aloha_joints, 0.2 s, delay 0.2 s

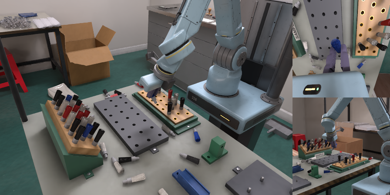R joints -4 23 12 117 -52 55 -69, 495 30 933, 9 -36 -93, -99 -14 -4, 13. Torso joints 466. Base. Camera 879 525 1307, -49 -69 -53, -83 56 3
[-0.065, 0.407, 0.212, 2.050, -0.914, 0.954, -1.207, 0.18, 0.466, 0.000, 0.000, 0.000]

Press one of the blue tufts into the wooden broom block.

[-0.314, 0.419, 0.119, 2.155, -1.221, 1.138, -0.945, 0.00, 0.466, 0.000, 0.000, 0.000]
